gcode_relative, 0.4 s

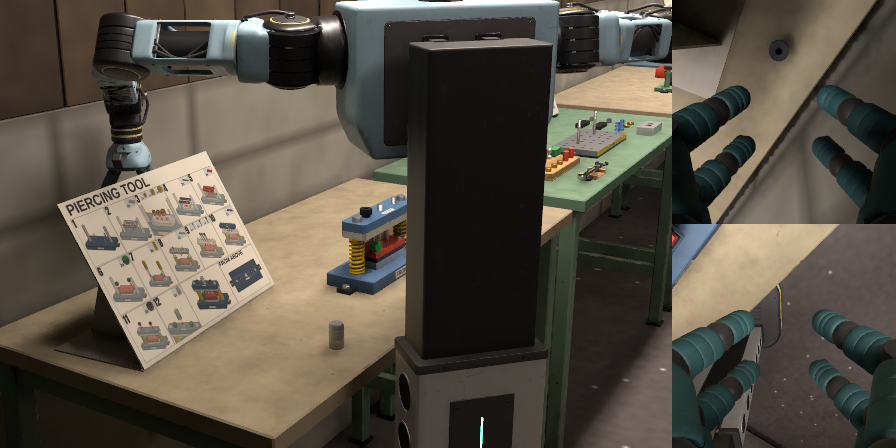R 363 -239 299, 0 0 -100, -1 -100 0, 34, tips 19 -25 131, 19 25 131, -19 25 131, -19 -25 131. L 483 479 160, -1 -1 -100, 29 96 -1, 39, tips 19 27 131, 19 -28 131, -19 -27 131, -19 27 131. Base. Camera -1292 521 665, 92 -24 -30, -25 -97 -1

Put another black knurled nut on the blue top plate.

T1 G91 G1 X0.4 Y-0.3 Z-0.2 A0.0 B0.0 C0.0 S34.2
T2 G91 G1 X0.1 Y0.2 Z-45.0 A0.0 B0.0 C0.0 S39.2
